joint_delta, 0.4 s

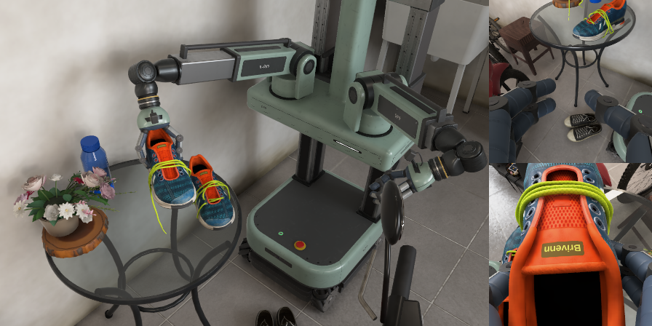R joints 10 104 180 33 -91 24, 690 -143 913, 27 51 -82, 88 -48 -1, 73, tips 0 -49 145, 12 42 147, -12 41 147. L joints 59 98 11 59 -112 -12, 397 371 901, 52 -67 -53, -83 -55 -12, 30, tips 0 24 146, 12 -23 146, -12 -23 146. Torso joints 460. Camera 1319 698 1758, -58 -50 -64, -65 76 1

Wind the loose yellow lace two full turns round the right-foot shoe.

R561415472501544412485t500527497i500476496m500479497 L520506504500503493501t500501500i500499500m500500500
